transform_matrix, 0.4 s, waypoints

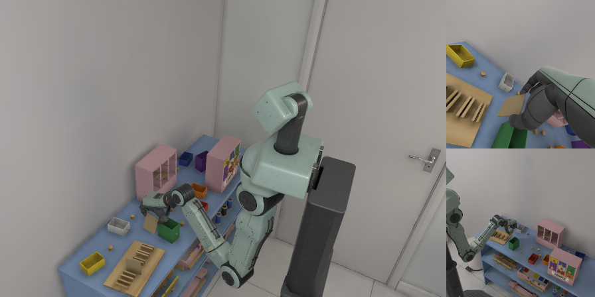R 546 -137 143, 13 -12 -98, 98 -12 14, 36, tips 20 18 149, 19 94 150, 8 54 76, -14 51 68. Base. Camera -113 918 1375, 27 -77 -57, -92 -38 8
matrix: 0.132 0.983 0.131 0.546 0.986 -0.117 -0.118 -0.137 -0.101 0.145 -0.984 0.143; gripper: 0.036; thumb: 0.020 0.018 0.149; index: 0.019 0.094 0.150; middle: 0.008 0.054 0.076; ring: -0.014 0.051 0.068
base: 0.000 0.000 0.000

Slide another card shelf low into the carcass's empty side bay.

matrix: 0.355 0.872 0.339 0.558 0.905 -0.411 0.111 -0.199 0.235 0.267 -0.934 0.156; gripper: 0.021; thumb: 0.021 0.033 0.147; index: 0.022 0.079 0.148
